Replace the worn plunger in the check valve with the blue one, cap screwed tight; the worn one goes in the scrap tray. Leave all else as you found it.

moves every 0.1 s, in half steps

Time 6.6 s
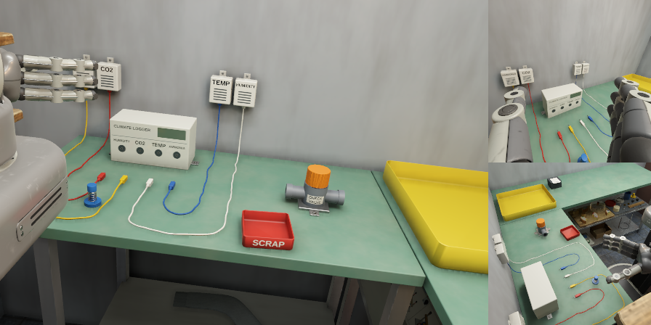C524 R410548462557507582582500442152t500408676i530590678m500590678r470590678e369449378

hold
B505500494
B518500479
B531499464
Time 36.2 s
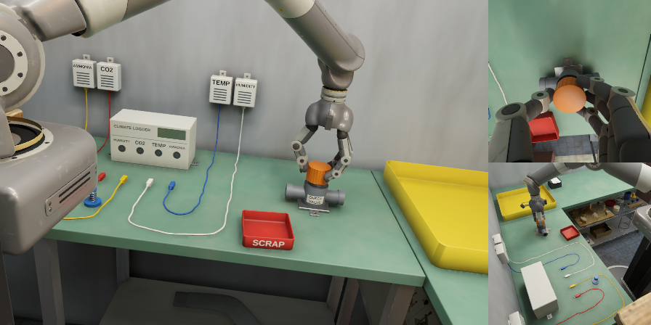C524 R561597480500600500599500488050t500462676i530520676m500536679r470522677e492483425

R498498496500392503500
R498498496500392500500
R498498496500392500500
R500498494499394502500
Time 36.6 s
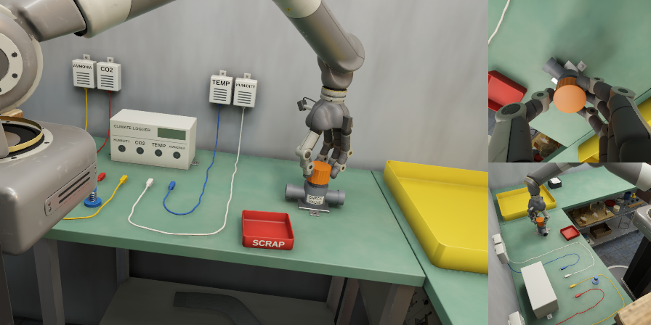C524 R561597480500600500576500565050t500462676i530520676m500536679r470522677e496483421

R500498494499396502500
R500498497499396502500
R500498497499396502500
R500496497499396502500
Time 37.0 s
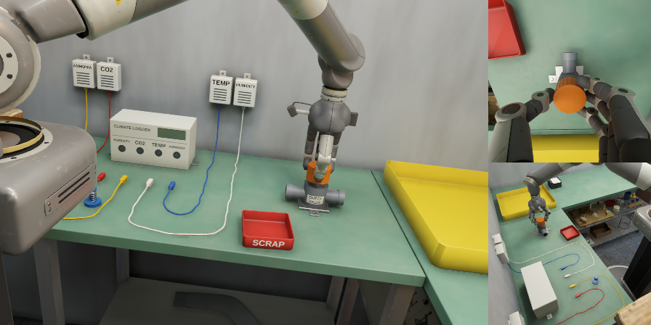C524 R561597480500600500505500600050t500462676i530520676m500536679r470522677e499483417

R500496497500398500500e518504479
R500496497498398499500
R500494497498398499500
R498494499498398499500
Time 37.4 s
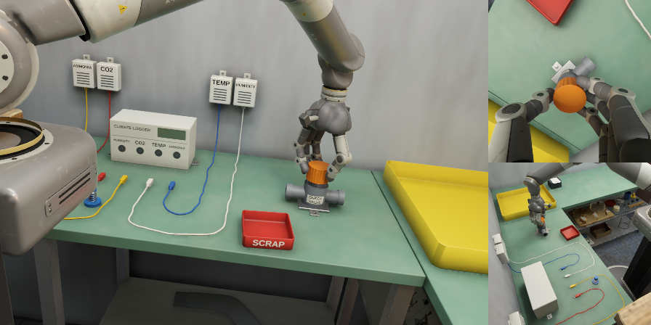C524 R561597480500600500433500574050t500462676i530520676m500536679r470522677e503484412

R498494499500398500500
R498494499500398500500
R498494499498398499500e525512471
R498494499498402499500e531520464
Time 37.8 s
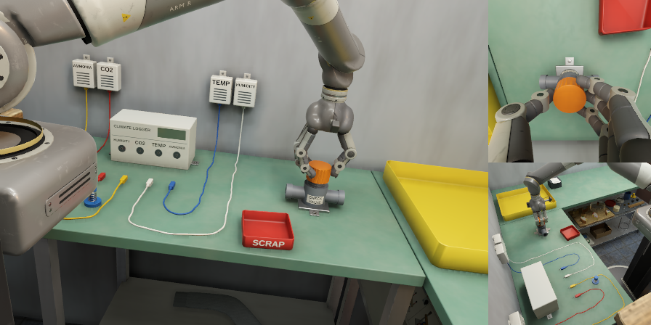C524 R561596480500600500401500513050t500462676i530520676m500536679r470522677e507486408

R498492499500412500500
R497494500500436500500
R497500500500470500500
hold
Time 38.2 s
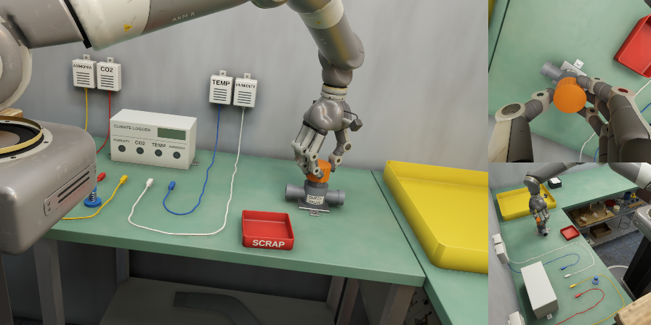C524 R561596480500600500410500457050t500462676i530520676m500536679r470522677e509488404

hold
hold
R499478502500518500500i500494497m500477493r500490496
R497458503500538500500
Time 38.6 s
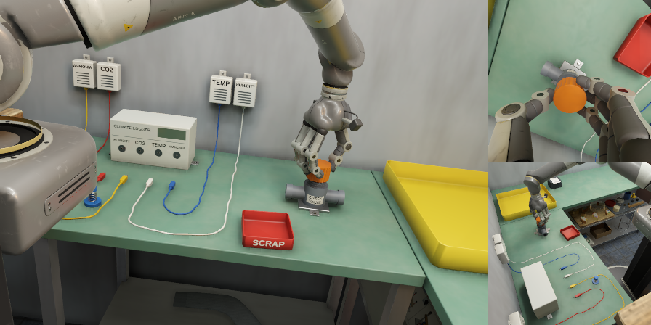C524 R561595479500600500409500459050t500462676i530520676m500536679r470522677e509487404

R486456504500558500500
R469472508500574500500
R456492515498584499500e462460528
R446506517497590500500e440458554
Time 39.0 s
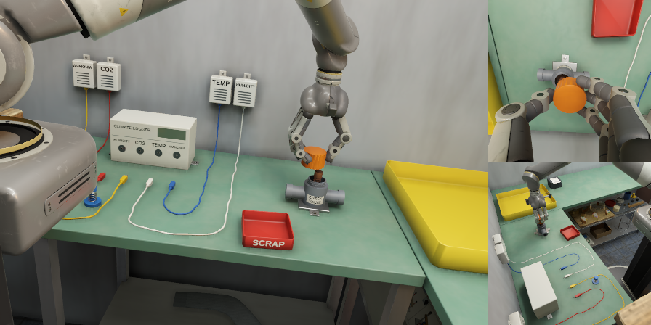C524 R555588481500600500401500515050t500462676i530520676m500536679r470522677e503479407

R442514518500592500500e427460566
R443516520500590500500e432470557
R445520518500588500500e449482543
R443532517500588500500
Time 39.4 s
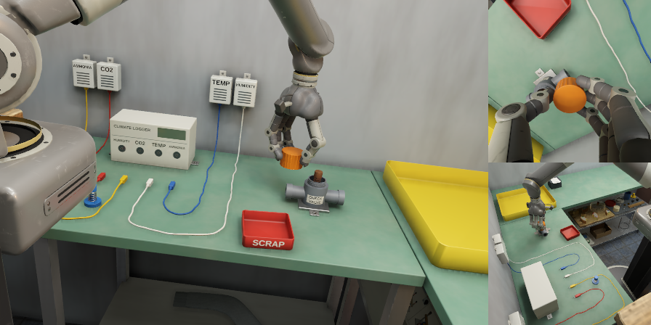C524 R542592486500600499434500575050t500462676i530520676m500536679r470522677e489472420

R443540517500590500500
R446552517500588500500
R453568515500582500500
R471570509500560500500
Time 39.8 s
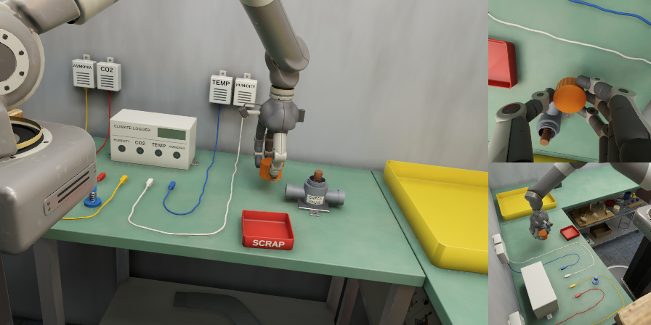C524 R531604489500600500495500600050t500462676i530520676m500536679r470522677e482475428

R487562502500536500500
R496546499500522500500
R497532500500518500500
R500516500500512500500r500491497
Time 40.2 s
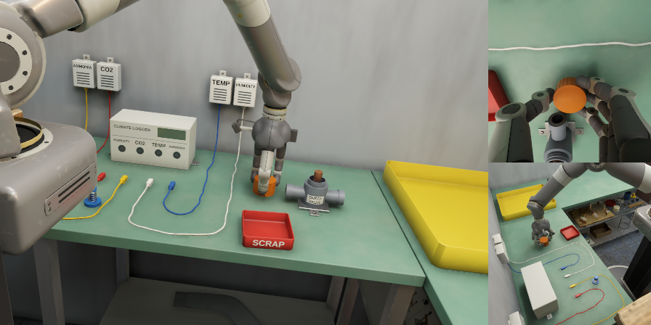C524 R529615490499600499517501598050t500462676i530520676m500536679r470522677e482481433

hold
hold
hold
R500500500501500498500t500521494i500495499m500478494r500495498
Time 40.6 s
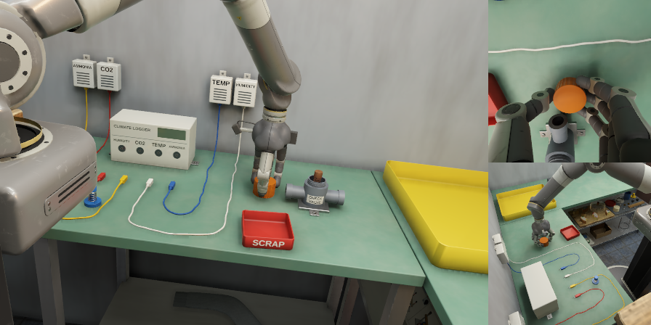C524 R529615490499600499519501598050t500462676i530520676m500536679r470523677e482481433

Rt500518497i500506503m500484498r500500501
Rt500496505i500536508m500506504r500532507
Rt500467506i500572501m500533504r500565501
Rt500448501i500592479m500543501r500589481
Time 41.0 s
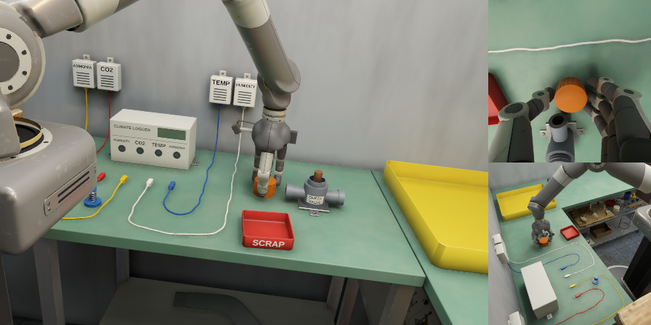C524 R529615490500600500519500598068t500455680i530555684m500547683r470554684e482481433

Rt500455497m500544495r500561480
Rt500473494
Rt500487495i500513490r500515490
Rt500493497i500506495
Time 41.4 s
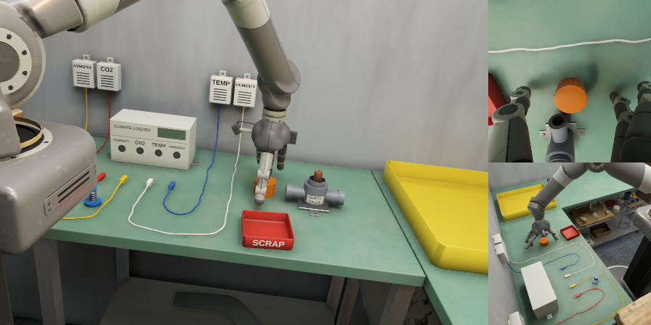C524 R529615490500600500519500598152t500412678i530621660m500589678r470616664e482481433

Rt500497498m500498500r500509493
R500486500500504500500t500508499m500489500
R500466500500512500500t500511499m500488500r500502498
R508438497503536500500t500511499m500490499
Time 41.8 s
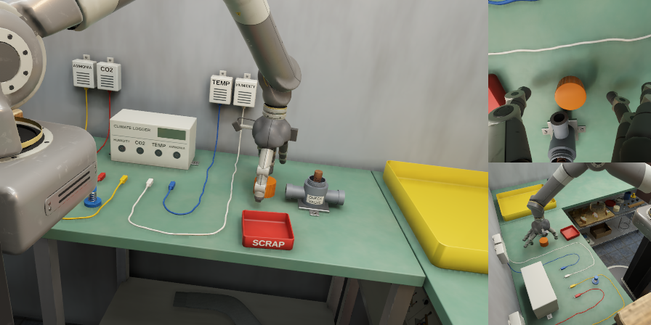C524 R529613490500600500522500598144t500415677i530624657m500582679r470624657e481479432

R518418492505560497500t500508499m500490499
R532418488508580494500t500507500m500489500
R540434484512592495500t500506500m500488500
R550452482517596496500t500507500m500488500
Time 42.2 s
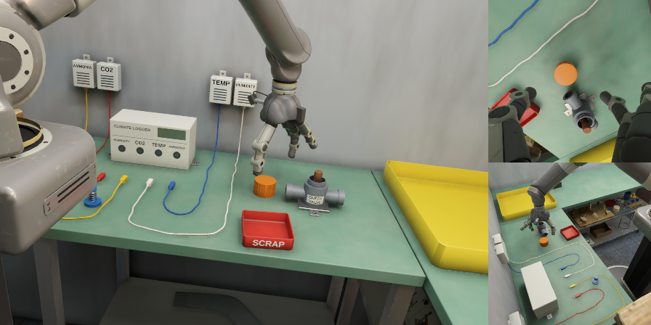C524 R534597488504600504567494574120t500425676i530624657m500569678r470624657e474468429

R553464482520596496500t500507500m500488500
R552472479521596497500t500508500m500488500
R551478481523596498500t500508500m500488500
R551484481526594501500t500509500m500488500
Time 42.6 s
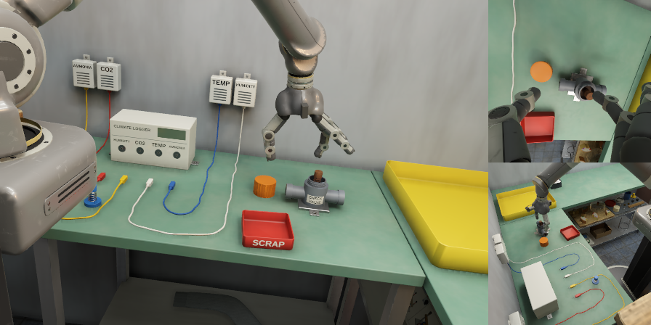C524 R548588483515598514599486497095t500434676i530624657m500552678r470624657e471464428

R551486481530592502500t500509500m500488500
R550494479529588504500t500510500m500488500
R546504484529578504500t500510500m500495500
R530514489521552503500t500509500m500495500
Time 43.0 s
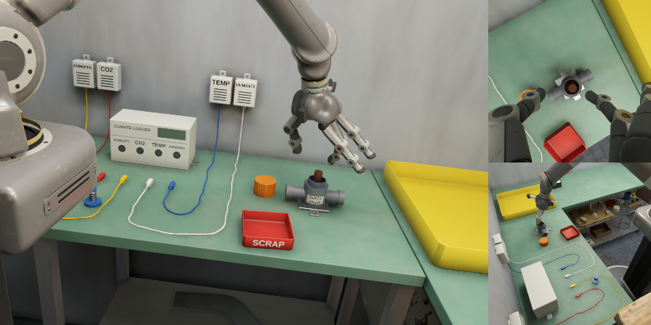C524 R559587479524594523575497434071t500444676i530624657m500539678r470624657e470464428

R517516493510524501500t500511500m500496500
R504510498t500511500
R497504500500500500500t500512500
Rt500504499i500499501m500492499r500499501
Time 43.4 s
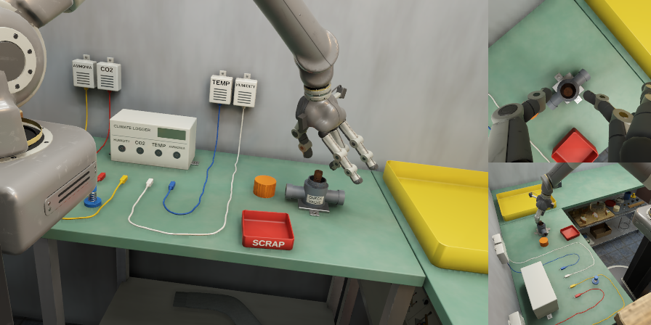C524 R561589479526593524567500426056t500456676i530624657m500536678r470624657e472465428

Rt500502500i500501500m500499500r500500499
R500500500t500504499i500500501m500496499r500499500
Rt500504500i500500499m500503500r500501499
Rt500502500i500500499m500498500
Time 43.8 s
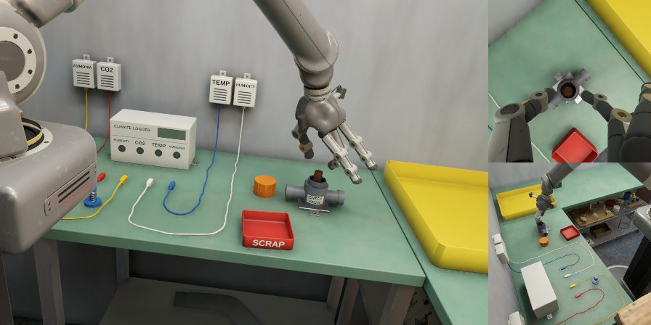C524 R561589479526593524567500426048t500461676i530624658m500532677r470624657e472465428

R502510501t500505500i500501499m500496500
R502522504m500496500
R502532504t500505500m500496500
R500534503t500505500m500496500
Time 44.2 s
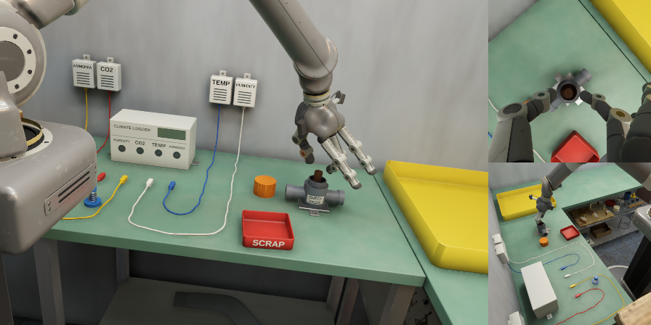C524 R561593479526594524567500426041t500464676i530625656m500529677r470625657e473467429

R499528502500502500500t500505500
R500520500t500505500m500496500
R500510500t500505500m500496500
Rt500505500
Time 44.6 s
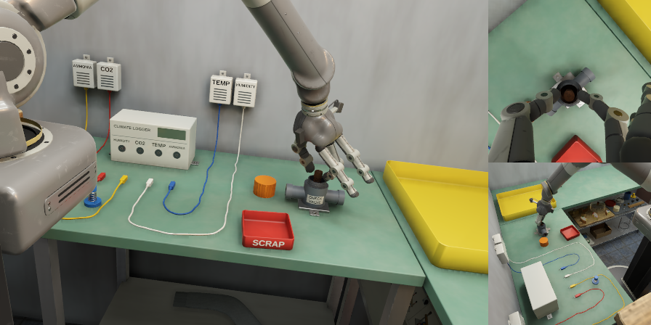C524 R561598479526594524567500425032t500470676i530625657m500525677r470625657e475470431

Rt500505500m500496500
R500500500t500504500
Rt500504500m500496500
Rt500504500m500496500
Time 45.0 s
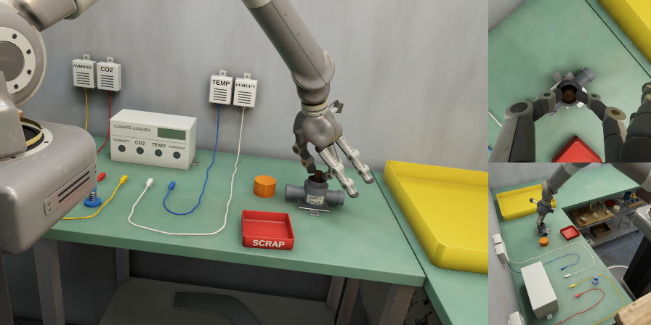C524 R561599479526594524567500425020t500476676i530625657m500520677r470625657e475470430

Rt500504500
Rt500504500m500496500
Rt500502499i500499501m500497499r500499501
Rt500505498i500495505m500491497r500494505
Rt500508496i500493506m500486494r500493506
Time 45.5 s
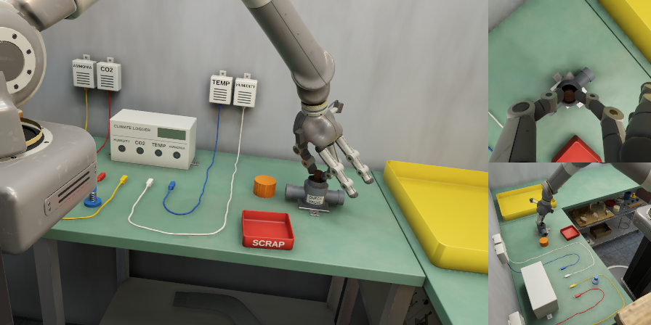C524 R561599479526594524567500425016t500478676i530624658m500518678r470623658e475470430

Rt500508497i500493506r500492506
Rt500509497i500492506m500486495r500492506
R500486500i500492506r500492506
R500470500i500492506r500492505
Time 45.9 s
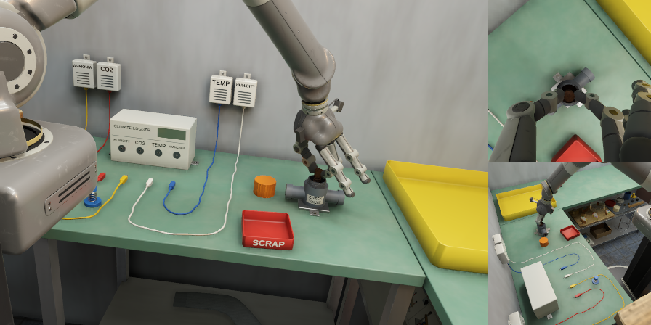C524 R561597479526594524567500425015t500479675i530613667m500517677r470612667e474470430

R500454500i500492505r500492505
R498444499i500492505r500492505
R484454481i500494504r500492505
R467472458500502500500i500493504r500492505
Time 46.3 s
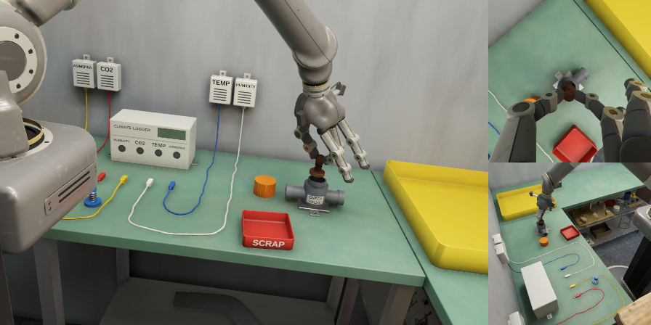C524 R559587476526593524566500425015t500479675i530604672m500517677r470602673e470463428

R446494434500504500500i500496502r500492504
R429512417
R424524408500504500500i500498501
R424528405499504502500
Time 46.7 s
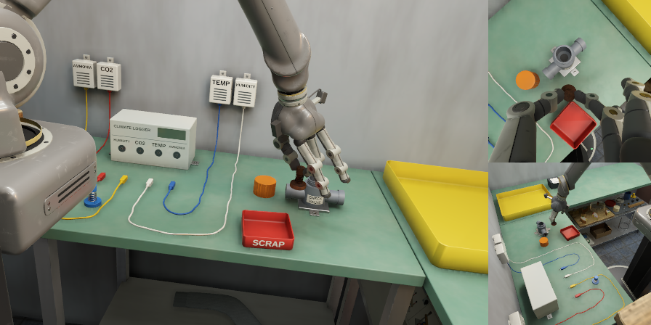C524 R543590458528593523564500423015t500479675i530600674m500517677r470596676e466451417

R428530412499504502500
R435530422499504502500
R449528437
R463524454499502502500
